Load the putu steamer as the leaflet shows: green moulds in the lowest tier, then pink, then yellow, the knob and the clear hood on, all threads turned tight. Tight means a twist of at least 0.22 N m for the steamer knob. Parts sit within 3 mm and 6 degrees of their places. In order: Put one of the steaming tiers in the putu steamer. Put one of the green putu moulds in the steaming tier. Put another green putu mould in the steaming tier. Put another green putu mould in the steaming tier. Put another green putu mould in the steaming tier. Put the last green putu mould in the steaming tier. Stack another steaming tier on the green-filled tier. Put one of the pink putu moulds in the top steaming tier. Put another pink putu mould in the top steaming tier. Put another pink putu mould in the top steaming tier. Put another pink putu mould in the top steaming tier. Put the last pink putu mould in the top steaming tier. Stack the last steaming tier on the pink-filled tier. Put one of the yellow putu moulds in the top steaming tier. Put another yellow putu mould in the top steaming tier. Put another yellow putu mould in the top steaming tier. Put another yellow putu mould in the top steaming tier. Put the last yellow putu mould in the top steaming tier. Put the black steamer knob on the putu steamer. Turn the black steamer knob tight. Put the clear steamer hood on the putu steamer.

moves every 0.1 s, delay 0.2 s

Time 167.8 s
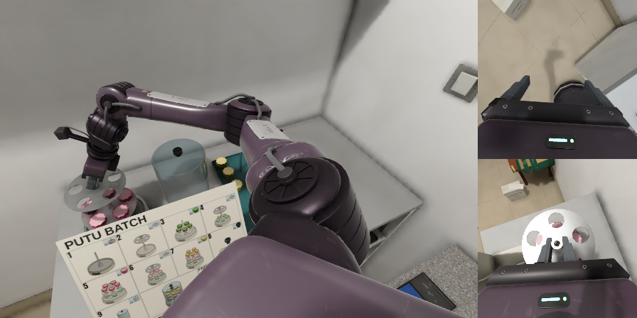C544 R397631356448585491483500599020e507576353 L360670220490599504540500592110e445622189 E434545

hold
hold
hold
hold
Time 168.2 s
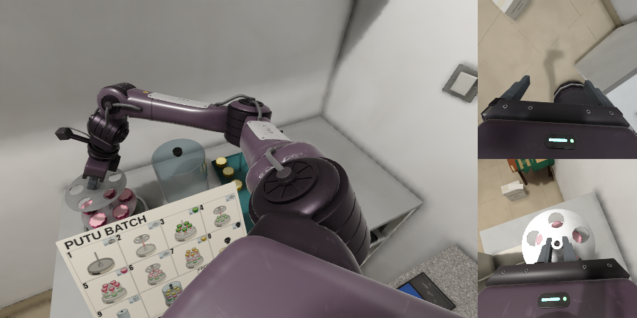C544 R397631356448585491483500599020e507576353 L360670220490599504540500592110e445622189 E434545

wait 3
R500499498
R500501497
R501503497
R501504498
R501503499
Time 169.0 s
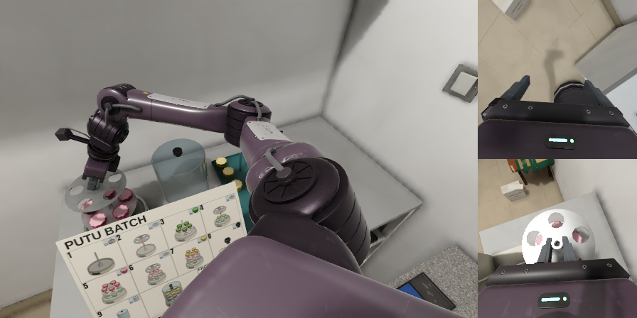C544 R397632356448585492484500599020e507576353 L360670220490599504540500592110e445622189 E434545

R501503499
R501504498
R501504498
R501504498
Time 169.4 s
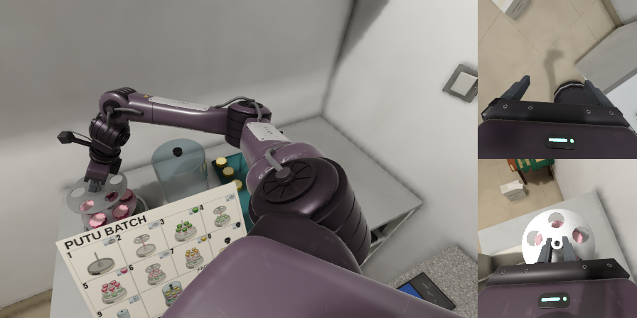C544 R397634356448585492484500599020e507577353 L360670220490599504540500592110e445622189 E434545

R501504498
R501504499
R501504499
R501503498
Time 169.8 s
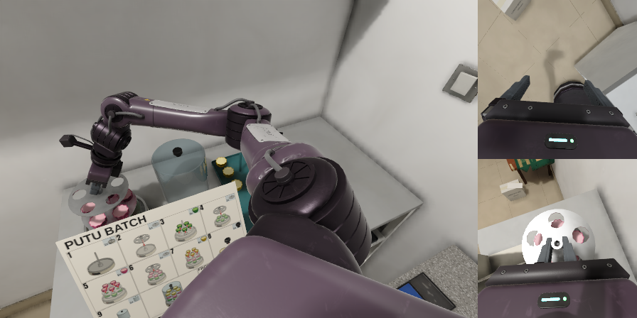C544 R397637356448585492484500599020e507578353 L360670220490599504540500592110e445622189 E434545

hold
hold
hold
R501507499
R501515499
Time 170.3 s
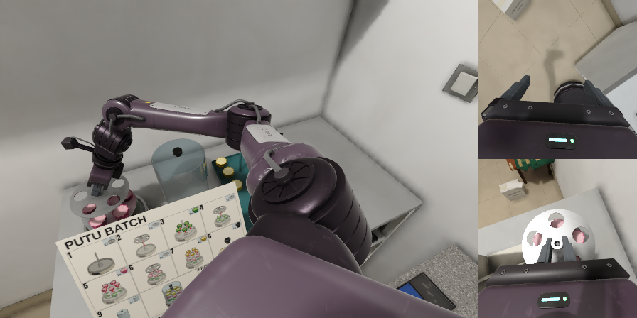C544 R397639356448585492484500599020e507578353 L360670220490599504540500592110e445622189 E434545

R500517498
R501515498500500500523
R501508499
R501502499
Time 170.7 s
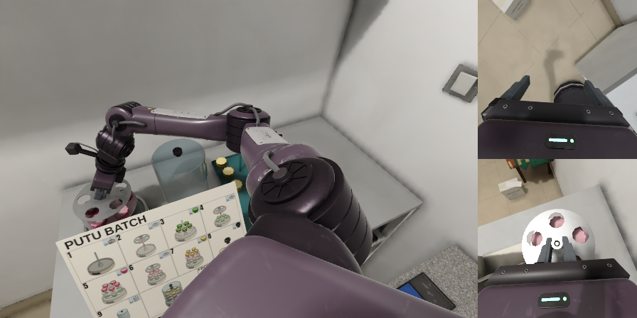C544 R397644356448585491484500599020e507580352 L360670220490599504540500592110e445622189 E434545

hold
hold
hold
hold
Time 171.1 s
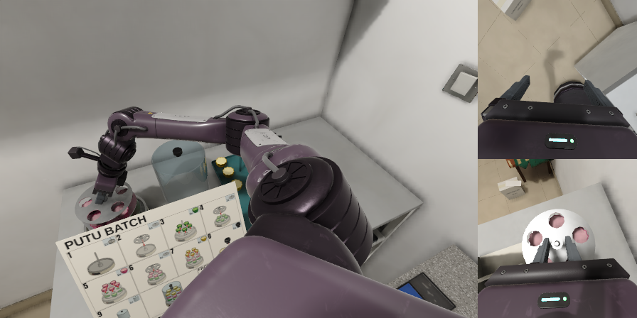C544 R397647356448585491483500599038e507581352 L360670220490599504540500592110e445622189 E434545

hold
R501489499500500500517
R502478499
R509467502
R518460505
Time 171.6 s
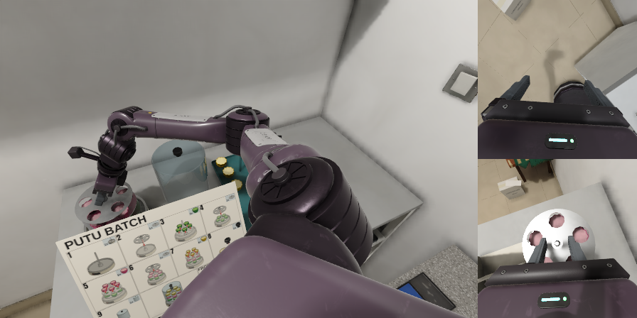C544 R397645356448585491483500599043e507581352 L360670220490599504540500592110e445622189 E434545

R530461510
R538467513500501500500
R543476515
R545483517500500499500
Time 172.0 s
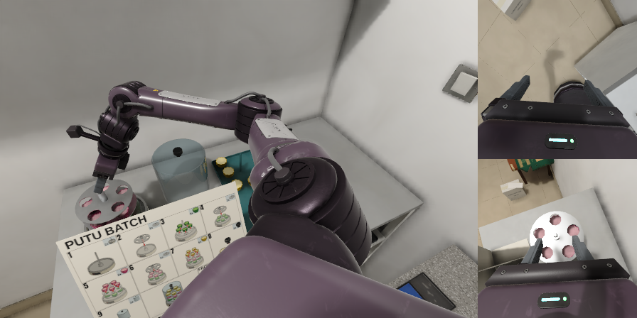C544 R404629359448585492484500599060e515574355 L360670220490599504540500592110e445622190 E434545

R547490518500501499500
R548495518500501499500
R549499518500501499500
R549503518500502499500
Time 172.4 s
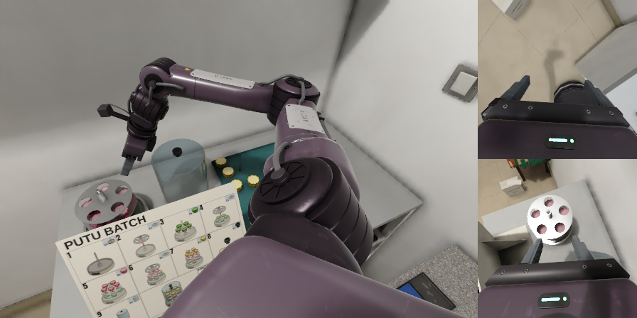C544 R424622367448585493485499599060e532565356 L359670220490599504540500592110e444622189 E434545

R549507518500502499500
R548510517500502499500
R547513517500503500500
R546516517500505500500
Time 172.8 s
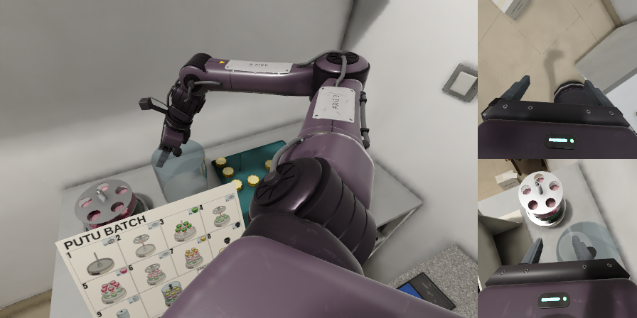C544 R445623376450586494488500599060e549550352 L359670220490599504540500592110e444622189 E434545

R545519516500505499500e514485489
R544522515500506500500e511491491
R542526515500507500500
R540529514500507500500
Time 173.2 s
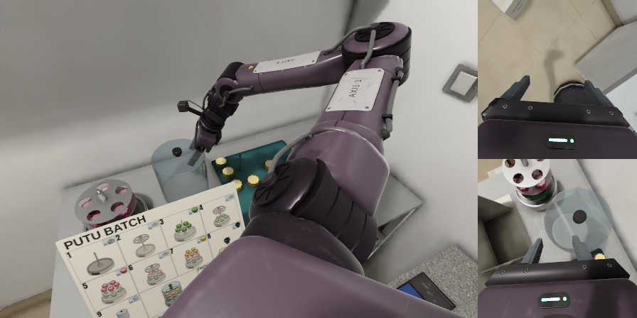C544 R466631384450587497494500600060e558539346 L359670220490599504540500592110e444622190 E434545

R537533513500508501500
R534535512501510501500
R530539511501511501500
R526542509500512501500
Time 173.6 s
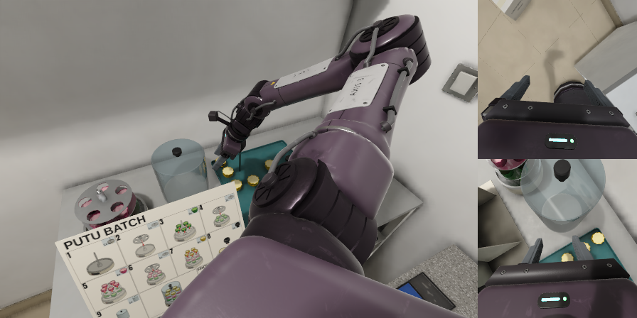C544 R483644391449586502505500600060e560537344 L359670220490599504540500592110e444622189 E434545

R521544507501512501500
R515542505501511502500
R508533502
R503521500501502500500
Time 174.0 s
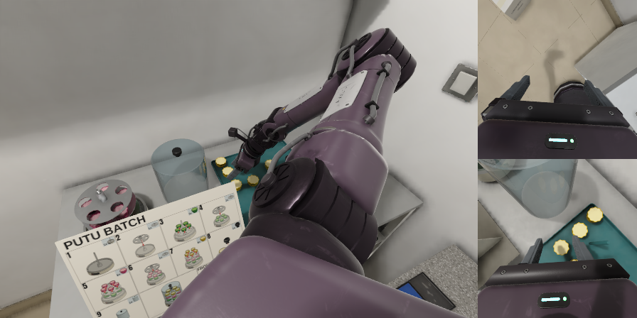C544 R494661396449586511521500598060e557543347 L359670220490599504540500592110e444622189 E434545

R501510498
hold
hold
hold
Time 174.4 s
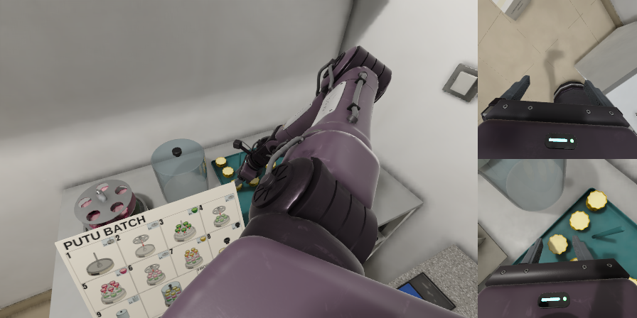C544 R497674396449585515528500596060e553550350 L359670219490599504540500592110e444622189 E434545

R500506499
R500514499
R500517498
R500514499
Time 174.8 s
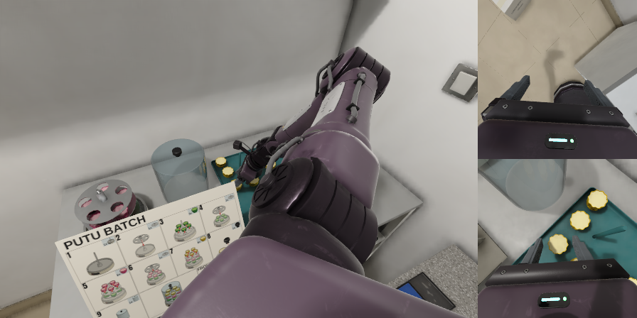C544 R497675397449585515529500596060e553551350 L359670220490599504540500592110e444622189 E434545

R500507499
hold
hold
R501499498500500500481
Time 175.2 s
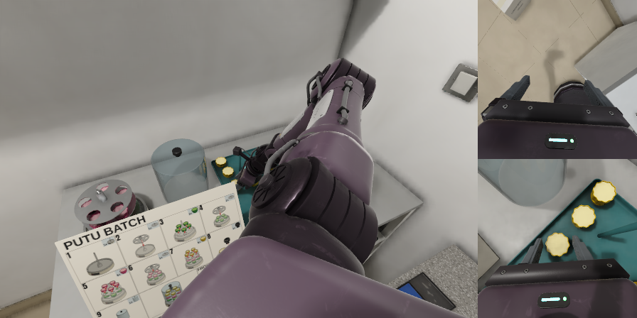C544 R497682396449585515528500596060e550556351 L359670220490599504540500592110e444622189 E434545

hold
R500499499
hold
hold
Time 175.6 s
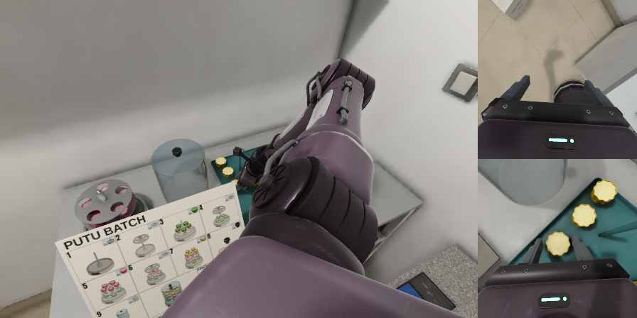C544 R497682396449585515529500596060e550556352 L359670220490599504540500592110e444622189 E434545

hold
R501497499
R501489499500500500494
R500479498
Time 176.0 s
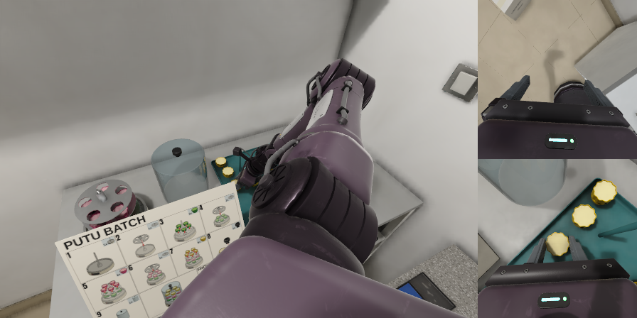C544 R497682396449585515528500596046e550556352 L359670220490599504540500592110e444622189 E434545

R498465496
R496455494
R492450492e520473485
R487450489e520476483
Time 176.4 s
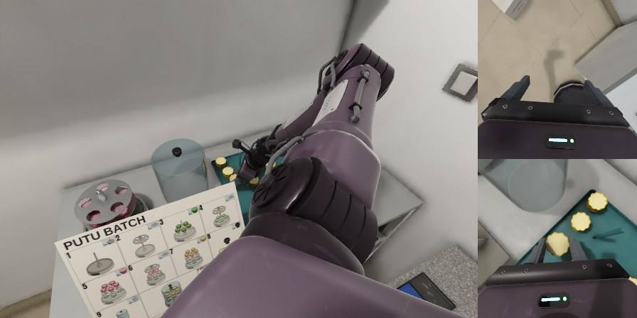C544 R496670396450585515529500596045e554549349 L359670219490599504540500592110e444622189 E434545

R483452487
R480454486
R475456484
R471459483
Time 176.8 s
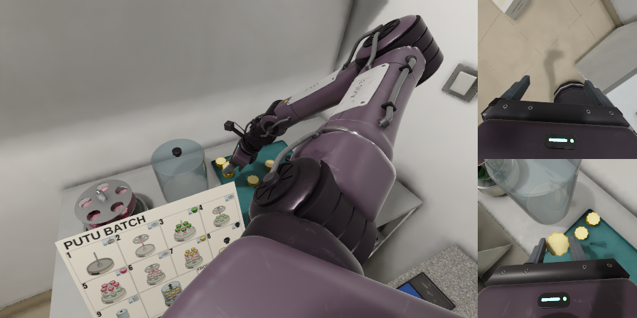C544 R490649391449585515529500596045e562537342 L359670220490599504540500592110e444622189 E434545

R467463482500501500500
R464467481
R460473482
R457478483
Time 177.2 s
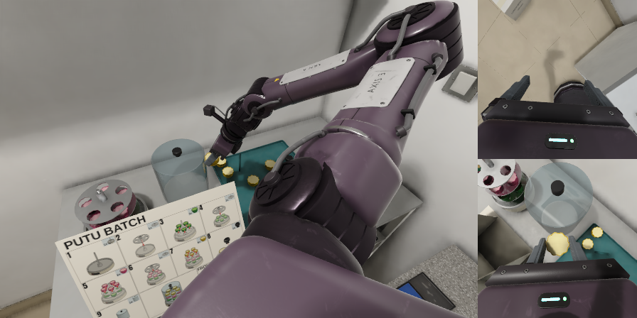C544 R478633385450585516529500596045e565531338 L359670220490599504540500592110e444622189 E434545

R454483483
R453487483
R452489483
R451491484
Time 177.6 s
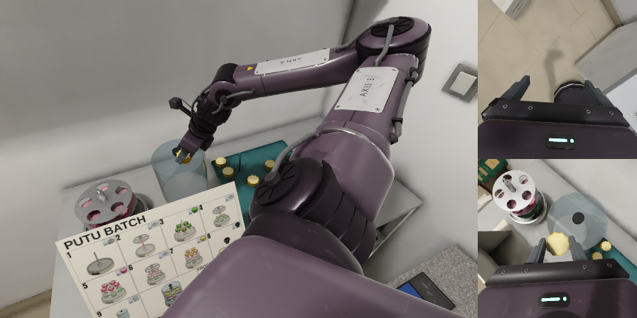C544 R456623377450585516529500596045e561537344 L359670220490599504540500592110e444622189 E434545

R451493483
R452494483
R452494483e450538512
R451496482e446532507
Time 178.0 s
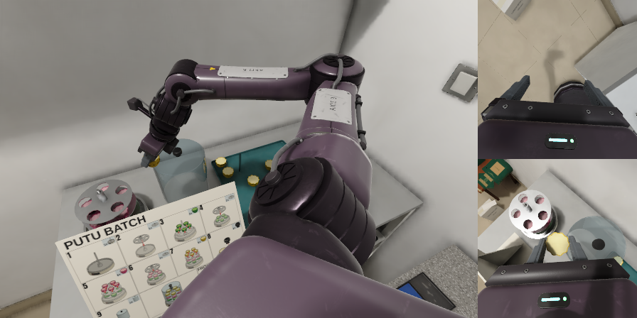C544 R434619370450585515529500596045e546554353 L359670220490599504540500592110e444622189 E434545

R451498482501500501500e445527502
R452503482e446524497
R453508484
R454514485
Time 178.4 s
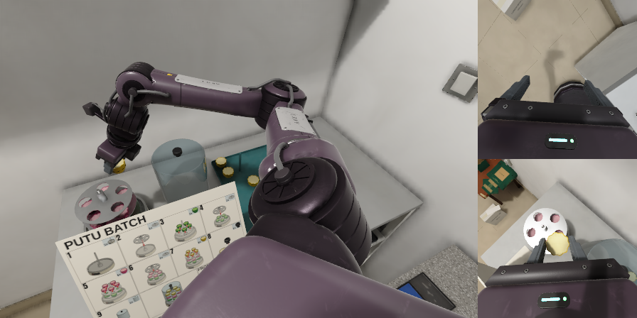C544 R415619363449585515529500596045e524568356 L359670220490599504540500592110e444622189 E434545

R457521486
R461526488501501500500
R469533490
R478537493500501501500
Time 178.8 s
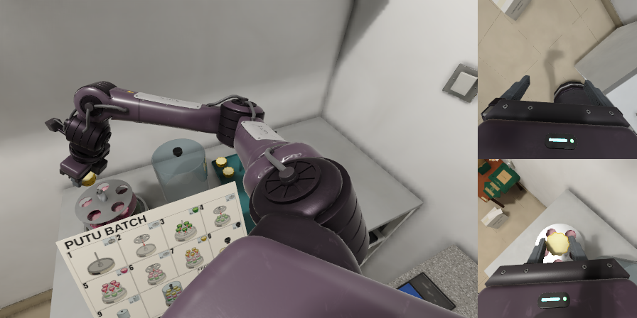C544 R392627356450585516530500596045e503576353 L360670220490599504540500592110e445622190 E434545

R489532496
R498522499
R502511500
hold
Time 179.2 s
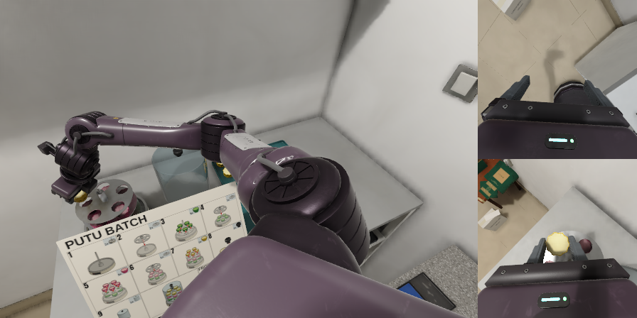C544 R383640354450585516531500595045e494581348 L360670220490599504540500592110e445622190 E434545

hold
hold
hold
hold
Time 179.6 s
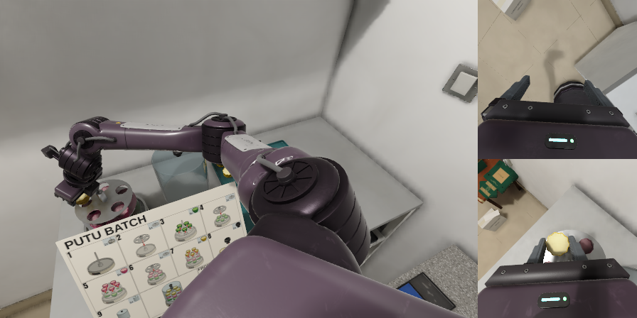C544 R383643354449585516531500595045e494583347 L360670220490599504540500592110e445622190 E434545

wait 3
R502504500
R502509500500501500500
R501511500
R501509499500501500511
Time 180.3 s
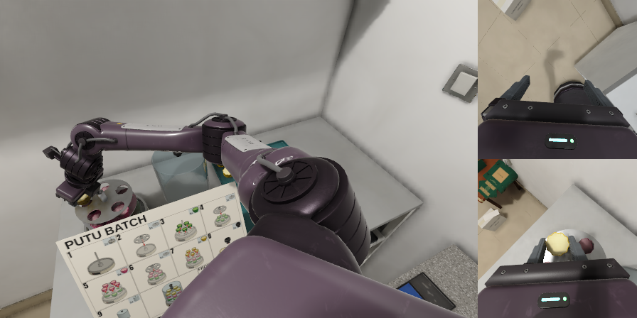C544 R384645355450585516531500595045e494583347 L360670220490599504540500592110e445622190 E434545

R501504499
R501500499
hold
hold
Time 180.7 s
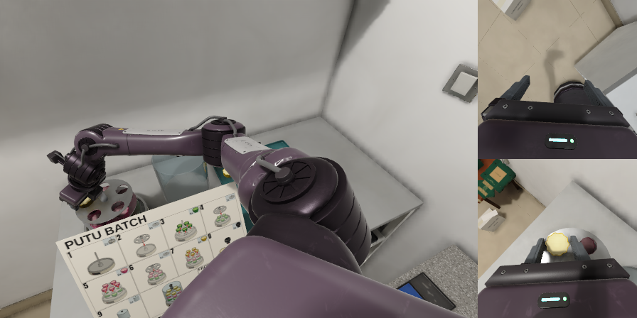C544 R383648355450585517532500595057e494584347 L360670220490599504540500592110e445622190 E434545

hold
R501490499500500500504
R503478500
R511467503
R521461506
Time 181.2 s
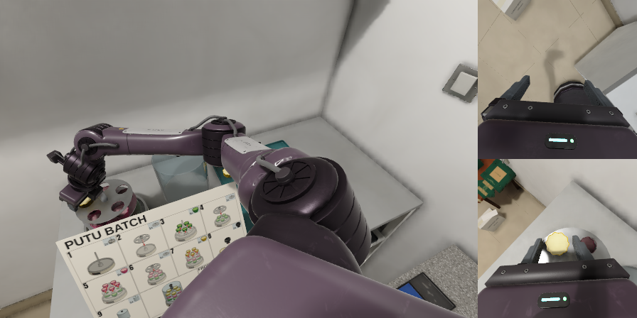C544 R384647355450585517532500595060e494584347 L360670220490599504540500592110e445622190 E434545

R531462511
R539468514500501500500
R545477517500502500500
R548485518500502500500
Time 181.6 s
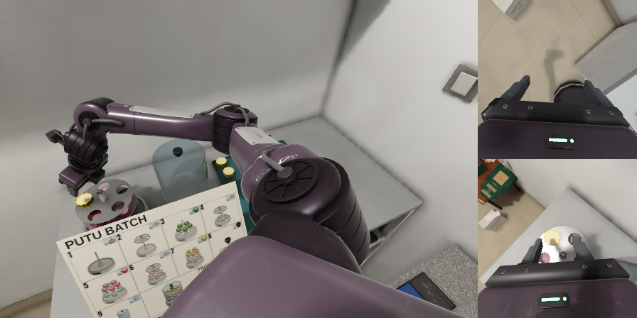C544 R392631358450585517532500595060e502578352 L360670220490599504540500592110e445622190 E434545

R549491518500503500500
R549495518500503499500
R550499518499504498500
R550501518499505499500
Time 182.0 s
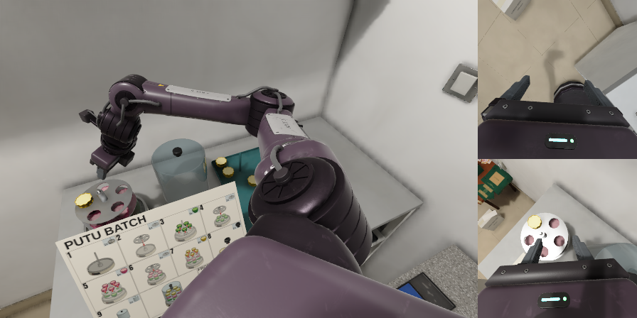C544 R412624366450584519536500593060e521571356 L360670220490599504540500592110e445622189 E434545

R550503518500505499500
R550504518500506498500
R550506517499507499500
R549507517499507499500
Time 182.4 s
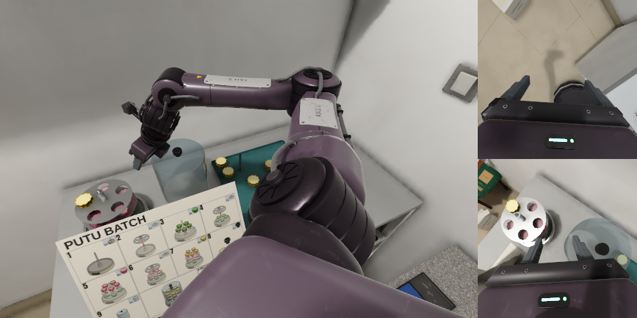C544 R434624375453585522542500591060e541559355 L359670220490599504540500592110e444622189 E434545

R549508517499507499500
R549510516499508499500
R549512516500509499500e516480486
R549514516500510499500
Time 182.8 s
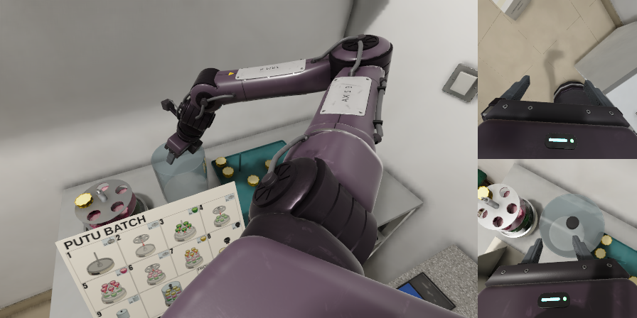C544 R456628383457587526552500586060e555543348 L359670220490599504540500592110e444622189 E434545

R548516515500510499500
R548519515500511499500
R547521515500512500500
R546524514500512500500
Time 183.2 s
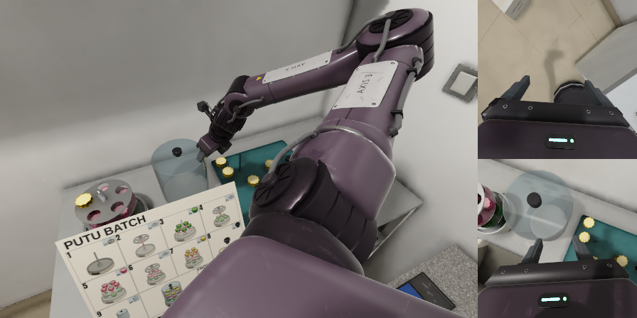C544 R477635391463587531564500577060e561533342 L359670220490599504540500592110e444622189 E434545

R543527513501512501500
R541530512502513501500
R538534510502514501500
R533538509502514501500
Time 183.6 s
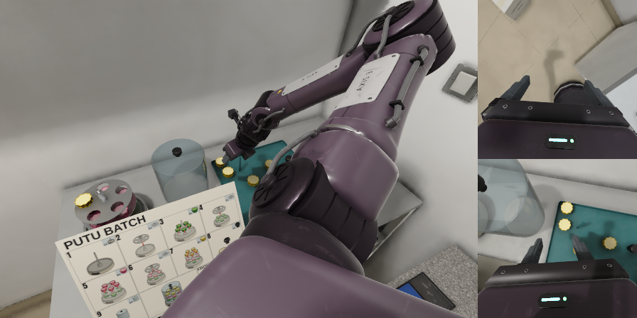C544 R497646398469587538577500563060e562531340 L359670220490599504540500592110e444622189 E434545

R526541507503513501500
R519541505503511501500
R511532502502506501500
R504521499501502500500
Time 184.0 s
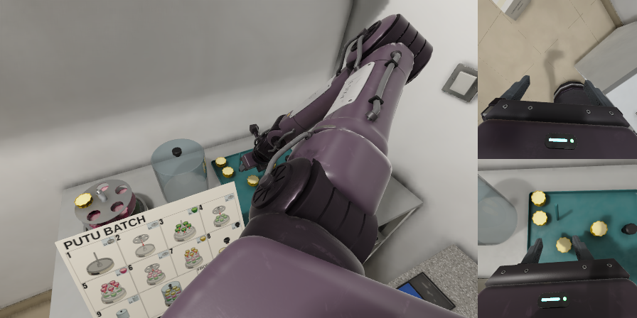C544 R512663403476585546589500546060e559538345 L359670220490599504540500592110e444622189 E434545

R501510498
hold
hold
hold
